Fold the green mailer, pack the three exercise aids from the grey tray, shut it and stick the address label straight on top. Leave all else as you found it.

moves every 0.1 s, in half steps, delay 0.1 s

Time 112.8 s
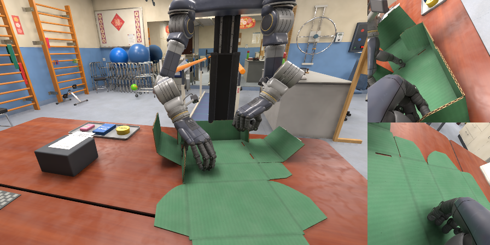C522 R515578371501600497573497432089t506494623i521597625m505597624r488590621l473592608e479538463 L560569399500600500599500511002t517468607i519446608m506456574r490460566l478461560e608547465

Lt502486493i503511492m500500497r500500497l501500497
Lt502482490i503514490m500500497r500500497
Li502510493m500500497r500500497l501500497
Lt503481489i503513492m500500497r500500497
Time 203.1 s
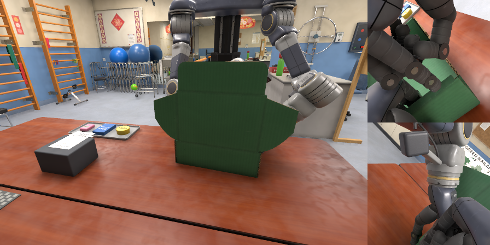C522 R565558386504596471512471405000t521544580i518548625m507544575r490540567l478539560e496542464 L562573373499600499595501468003t514461622i516443624m504443623r488443622l472443609e624531426

R487540502
R485550501i499500500
R485552501
hold
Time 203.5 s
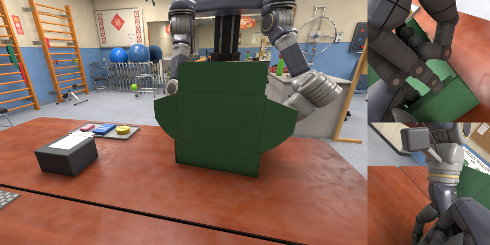C522 R565558386506594467513467406000t521544580i517549625m506544575r490540567l478539560e495543468 L562573373499600499595501468003t514460622i516443624m504442624r488442622l472442609e624531426

hold
L499512502t504476488i503516493m501507497r500505498
L497506501t501491497i501505498m500503499r500502499l500501500
Ri500498499 L495500502t500501500i499499500m500499500r500499500l500499500
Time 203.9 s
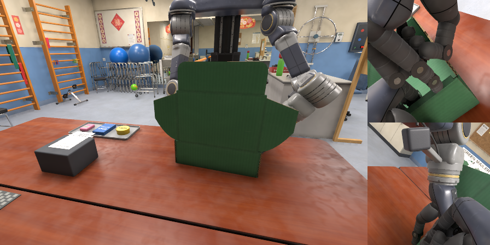C522 R565559386506594467513467407000t521544580i517549625m506544575r490540567l478539560e495543469 L562574373499600499595501468004t514461622i517442625m504442624r487442622l472442609e624531426

R488544498 L495494502t500502500i499498500m500498500r501498500l500497500
R490528499i500498499 L495494502t500502500i499497500m500497500r500496500l500496500
R494508498i500497499 Lt501502499i499496500m500496500r500495500l500495500
R495484496i500496499e499488472 Lt501513501i500487501m500490501r500491499l500488500
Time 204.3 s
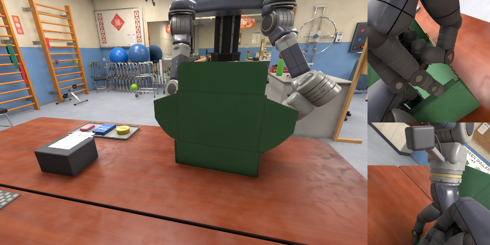C522 R565558386505595469512469406000t521544580i517549625m506544574r490540567l478539560e495543468 L562573374499600500595501468011t513465623i516440625m504439624r488439622l472439609e624531426

R492460499504500501500m501500500e497486473 Lt502519501i502486501m500489501r500486499l500488500
R469448510502492501500i499500500e485496501 Lt501514501m500490501r500489500l500489500
R441458521504482501500i500501500 Lt501506501i504495500l500493500
R419474524506476502500 Lr500498500
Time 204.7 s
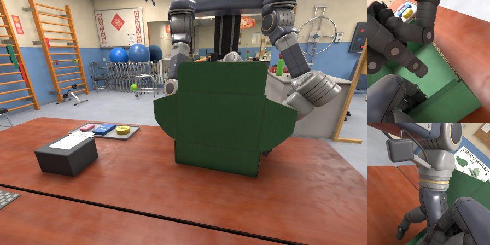C522 R560551387505596472516472405000t521544580i517547624m507543574r490540567l478539560e494542465 L561573374499600500595501468041t515482624i518426626m504427625r487425622l472425610e624531426

R409484523508474503500i500501500m499500500 Lm500499500
R406488524508474503500 Li501500500
R411488523506474502500
R424490522504478501500
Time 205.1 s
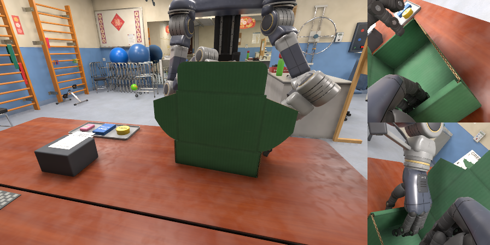C522 R540547392509597478535477409000t521544580i518545624m506543574r490540567l478539560e490545480 L561573374499600500595501468042t515482625i521425625m503425625r487424622l472422610e624531427

R441494517503482503500
R466496511503490503500
R488500504
hold
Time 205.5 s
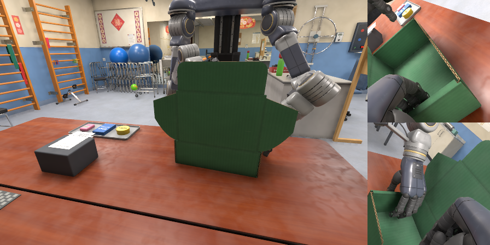C522 R530545395510598481544479413000t521544580i518545624m506543574r490540567l478539560e491546486 L561573374499600500595501468042t515482625i521425625m503425625r487424622l472422610e624531427

hold
hold
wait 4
Rt500501502i499505502m500500501
Rt500500515i498519505m500501512r500499504l500500501
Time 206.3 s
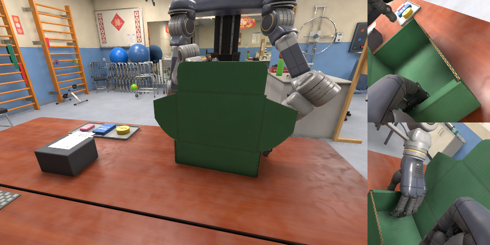C522 R530546395510598482544479413000t521544580i518546624m506543574r490540567l478539560e491546486 L561573374499600500595501468042t515482625i521425625m503425625r487424622l472422610e624531427

Rt497484536i497539504m499512532r499501524l500497514
Rt495455540i503548500m498541546r498527550l498510539
Rt495446524i505538496m498554536r498555548l494543545
Rt498463506i504522496m500542515r499562525l494565525
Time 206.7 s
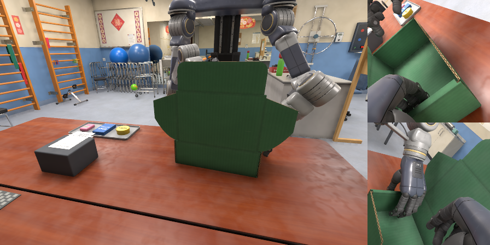C522 R530546395510598481544479413050t517515623i517592628m504569619r489553609l477541591e491546486 L561573374499600500595501468042t515482625i521425625m503425625r487424622l472422610e624531427

Rt499484498i502509498m500523501r500533505l495551502
Rt500495498m500512499r500515498l500522495
Rt500497499r500507499l501507497
Rl501504498
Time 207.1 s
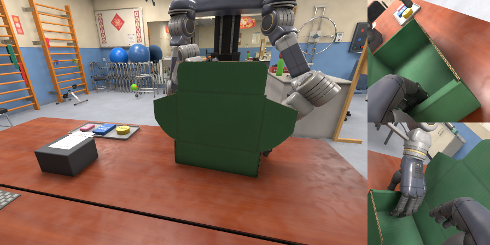C522 R530546395510598481544479413096t515489623i520604625m504605625r488603622l472601604e491546486 L561573374499600500595501468042t515482625i521425625m503425625r487424622l472422610e624531427

hold
hold
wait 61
R471500511502492501500t500510502i500492501m500492500r500492500l500494503 L501468504
R439500521501486503500i500490501m500488500r500488500l500491505 L501434503
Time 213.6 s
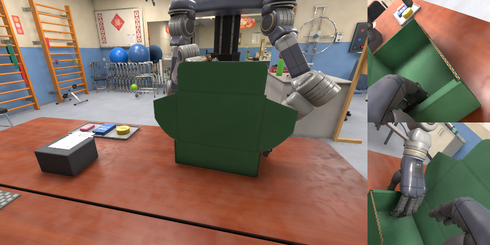C522 R529546396510598482545479413096t515488623i521603625m504606625r488606622l472604602e491546486 L561572374500600500595501468042t515482625i521425625m503425625r487424622l472422610e624531427

R420500529503482503500t500508501 L501412503500498500500
R408502531505478504500t500505500i501502498m500495500l500499500 L503404503500496500500e515476476
R401504533504476506500i501501499l500499500 L514420507499484504500
R401504533502476505500t500507501i500498500m500497500 L528446512500472506500
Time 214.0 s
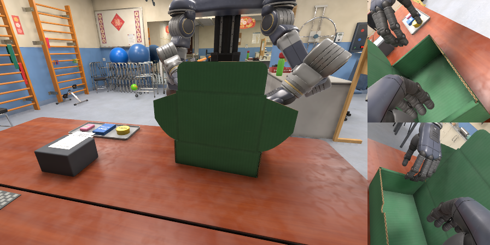C522 R510546402510598486558483421081t515499625i521596626m504594625r488595622l472596606e492546489 L562553374499600499596501471042t515482625i521425625m503425625r487424622l472422610e626528423

R403502533504476506500t499500500i500498500m500499500l500499501e457492491 L533466514501466509500
R401502533504476506500t500499500m500501500l501498501 L535476515501464509500
R401502533505478504500m500501500l500499501 L534480512500464506500
R401502533505478504500 L534480512500464506500
